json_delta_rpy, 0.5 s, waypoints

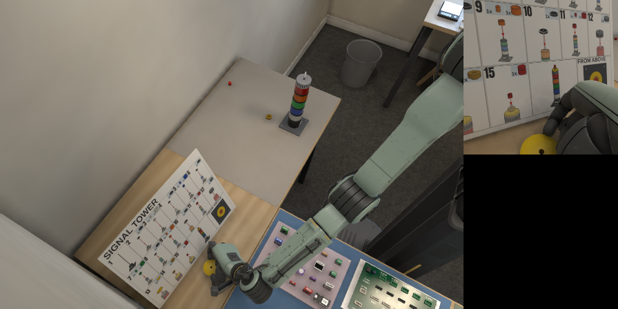R 471 435 11, 33 27 -91, 63 -78 -1, 27, tips 22 23 131, 22 87 131, 8 53 83, -13 48 74. Base. Camera 264 647 1178, 25 -46 -85, -88 -47 -1

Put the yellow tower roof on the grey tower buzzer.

{"arm": {"position": {"x": 4.5, "y": -51.6, "z": 58.2}, "rotation": {"roll": 0.0, "pitch": -0.1, "yaw": 0.0}, "grip": 0.11, "thumb": {"thumb_x": 1.0, "thumb_y": 10.0, "thumb_z": -3.9}, "index": {"index_x": 1.5, "index_y": -9.5, "index_z": -3.0}, "middle": {"middle_x": 0.0, "middle_y": 0.0, "middle_z": -5.4}, "ring": {"ring_x": 0.0, "ring_y": 1.2, "ring_z": -5.3}}}
